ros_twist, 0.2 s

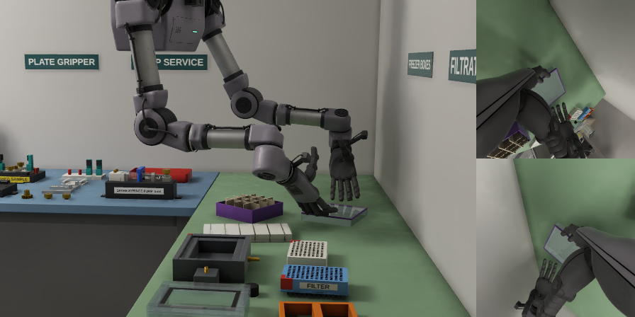R 504 -68 978, 34 93 17, 28 7 -96, 96, tips 15 -37 107, 29 132 104, 5 133 105, -19 133 102, -45 125 82. L 536 100 978, 5 -99 16, -25 15 96, 96, tips 15 38 106, 29 -132 104, 5 -133 106, -19 -133 102, -45 -125 82. Base. Camera 778 -1675 1290, -30 94 -16, 95 31 0

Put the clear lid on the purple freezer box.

right_twist: {linear: {x: -0.002, y: 0.001, z: -0.062}, angular: {x: 0.00, y: 0.00, z: 0.00}}
right_gripper: {position: 0.096}
right_thumb: {thumb_x: 0.000, thumb_y: 0.000, thumb_z: 0.000}
right_index: {index_x: 0.000, index_y: 0.000, index_z: 0.000}
right_middle: {middle_x: 0.000, middle_y: 0.000, middle_z: 0.000}
right_ring: {ring_x: 0.000, ring_y: 0.000, ring_z: 0.000}
right_little: {little_x: 0.000, little_y: 0.000, little_z: 0.000}
left_twist: {linear: {x: 0.003, y: 0.001, z: -0.060}, angular: {x: 0.00, y: 0.00, z: 0.00}}
left_gripper: {position: 0.096}
left_thumb: {thumb_x: 0.000, thumb_y: 0.000, thumb_z: 0.000}
left_index: {index_x: 0.000, index_y: 0.000, index_z: 0.000}
left_middle: {middle_x: 0.000, middle_y: 0.000, middle_z: 0.000}
left_ring: {ring_x: 0.000, ring_y: 0.000, ring_z: 0.000}
left_little: {little_x: 0.000, little_y: 0.000, little_z: 0.000}
cmd_vel: {linear: {x: 0.000, y: 0.000}, angular: {z: 0.00}}
